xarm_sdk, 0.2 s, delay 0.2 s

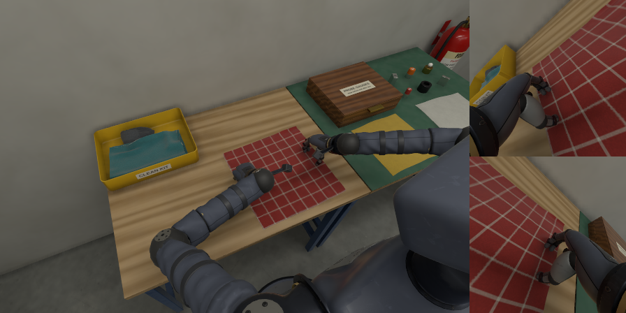R 530 -258 15, 3 0 -100, 100 1 3, 57, tips 14 9 124, 24 81 126, 7 81 126, -10 40 66, -21 39 60. L 525 25 15, 3 -1 -100, -100 -1 -3, 55, tips 14 -11 124, 23 -81 125, 6 -81 125, -10 -40 66, -22 -39 59. Base. Camera 79 267 875, 54 -23 -81, -41 -91 -1
right.set_servo_cartesian([530.2, -257.7, 15.4, 178.3, -0.2, 90.3])
right.set_gripper_position(505)
right.move_thumb(13.8, 9.1, 124.4)
right.move_index(23.9, 81.2, 125.5)
right.move_middle(6.6, 81.2, 125.8)
right.move_ring(-9.7, 40.2, 66.0)
right.move_little(-21.1, 39.0, 59.8)
left.set_servo_cartesian([525.1, 24.5, 15.2, -178.2, -0.5, -89.6])
left.set_gripper_position(488)
left.move_thumb(13.9, -10.6, 124.0)
left.move_index(23.3, -81.0, 125.3)
left.move_middle(6.0, -80.6, 125.5)
left.move_ring(-9.9, -40.3, 66.0)
left.move_little(-21.5, -39.4, 59.5)
base.move(0.0, 0.0, 0.0)

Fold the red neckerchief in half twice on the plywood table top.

right.set_servo_cartesian([537.2, -258.9, 8.3, 178.0, 0.0, 90.3])
right.set_gripper_position(335)
right.move_thumb(14.8, 14.1, 124.4)
right.move_index(23.9, 73.4, 125.6)
right.move_middle(6.6, 72.1, 125.6)
right.move_ring(-9.8, 40.2, 66.1)
right.move_little(-20.9, 39.1, 59.7)
left.set_servo_cartesian([533.1, 25.6, 8.9, -178.0, 0.0, -89.6])
left.set_gripper_position(307)
left.move_thumb(15.1, -15.5, 124.2)
left.move_index(23.3, -73.2, 125.3)
left.move_middle(6.0, -72.8, 125.5)
left.move_ring(-10.0, -40.4, 66.0)
left.move_little(-21.1, -39.5, 59.5)
